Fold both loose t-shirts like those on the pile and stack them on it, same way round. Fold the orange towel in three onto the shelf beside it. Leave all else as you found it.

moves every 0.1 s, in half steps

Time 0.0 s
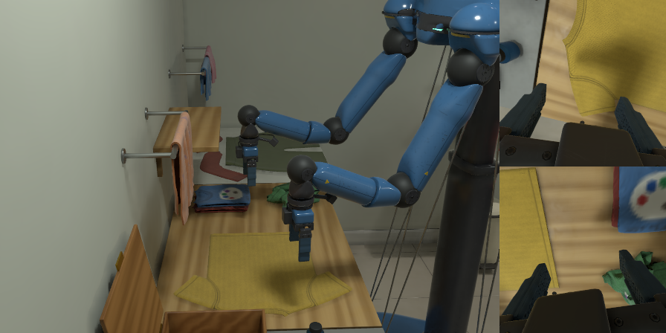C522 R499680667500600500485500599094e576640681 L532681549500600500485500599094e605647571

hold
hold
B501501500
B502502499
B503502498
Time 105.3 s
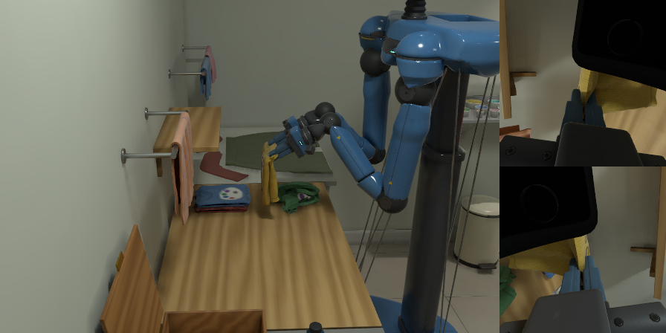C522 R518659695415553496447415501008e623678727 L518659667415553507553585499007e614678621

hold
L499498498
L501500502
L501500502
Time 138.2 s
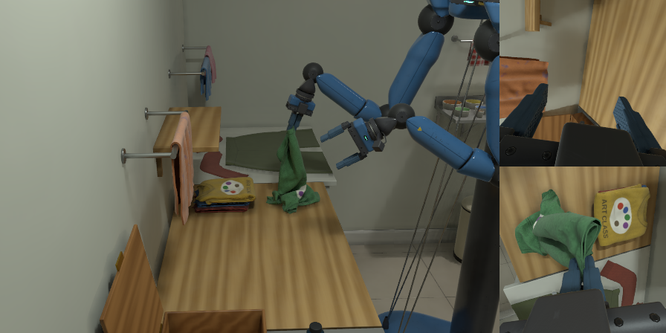C522 R538651710467594496406467491007e627634698 L559635612415552510552585497090e678637578

R497444460497496523500 L493500476499506510500
R496442455496494524500 L493500476500506512500
R498442450496494524500 L493500476500506512500
R499442447495494522500 L493500476499506510500
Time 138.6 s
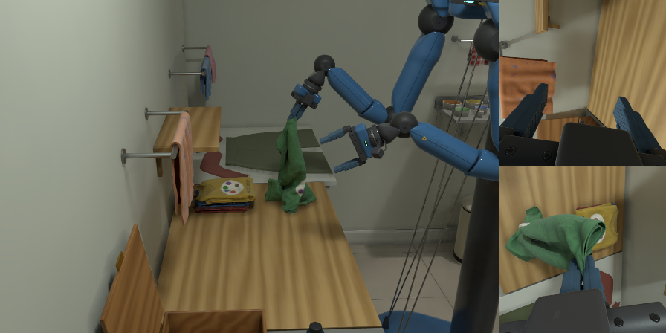C522 R538637699449586492415448488007e631635696 L557635606411544514544590494090e683636580

R498442445496494521500 L494500475499508510500
R496442444497494523500 L494502475502508511500
R497442441496492524500 L493502476503506510500
R497442441496492524500 L494502478503506510500
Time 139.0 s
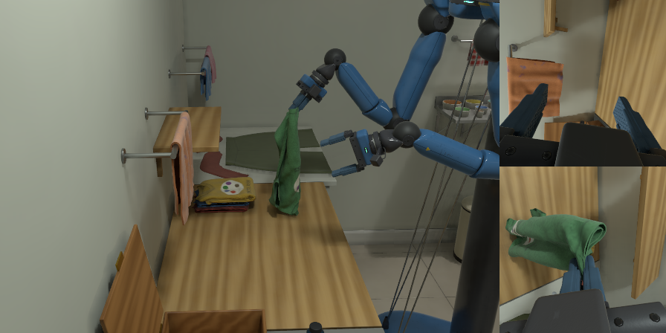C522 R537624686436576487426435486007e632636693 L556636600409537520537593493090e686635584

R498442443496494524500 L495502477503508510500
R498444443495494522500 L495502477503508510500
R498446443495494522500 L495504477503508510500
R498444445495494522500 L495504477503508510500
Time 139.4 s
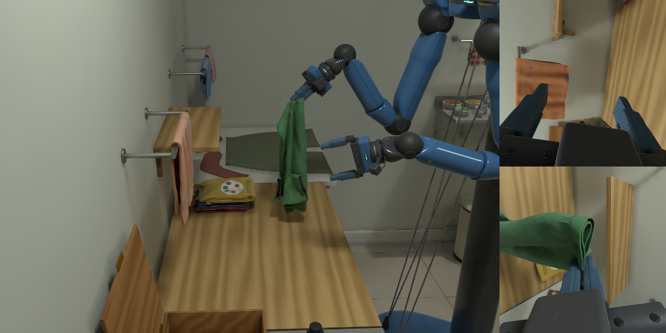C522 R537613675426565483437424485007e632636690 L555636596408531525530595493090e687635588

R498446445495494519500 L497502479502508511500
R496448446496496516500 L497504479501506509500
R494450448493496516500 L495506480502506508500
R493452450493496516500 L496504481502508508500
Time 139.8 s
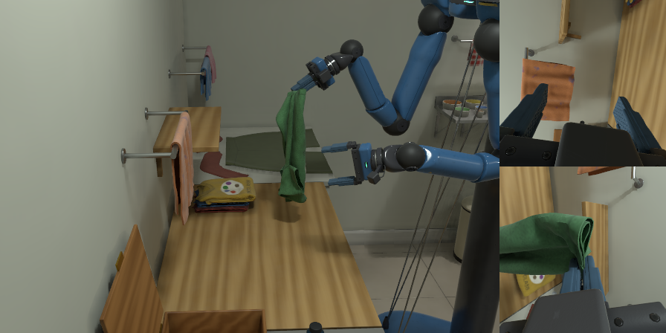C522 R536600661418552477450414487007e630634686 L554638591408523532522597494090e685635592

R493454453496496516500 L496504481502506508500
R493456453498496515500 L497504483502506508500
R492458456495496515500 L499504482502506508500
R493460457494496513500 L499504482504506507500
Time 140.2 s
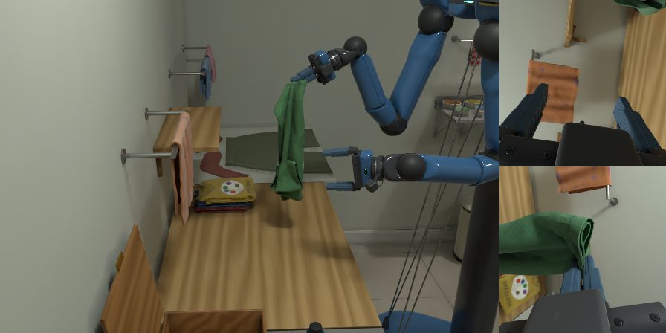C522 R534590651413541473461409488007e626633682 L553638587408516537516599495090e681636594

R492462460496496512500 L498504485503506505500
R491464461497496511500 L499504487501504506500
R490468464497496511500 L499504487501504506500
R492470467497498511500 L499504487501504506500
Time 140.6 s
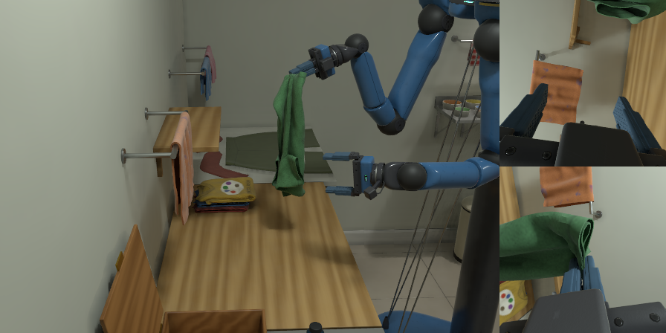C522 R532582642411533470469406490007e623631678 L553639583409511540511599496090e678636594

R496472470497498511500 L498502489500504504500
R495474473496498509500 L499502491502504503500
R495478477497498507500 L500504493502504503500
R496482481497498507500 L500502493
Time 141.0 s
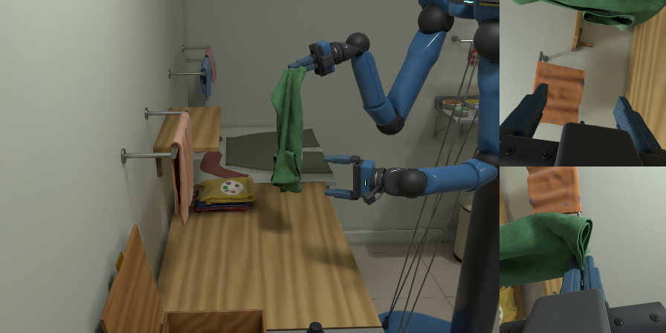C522 R531577636409526468475404491007e621630674 L553640581410508543507600497090e675637594

R498490489499498505500 L500500496499502503500
R500496496
L500500500500500500500
hold
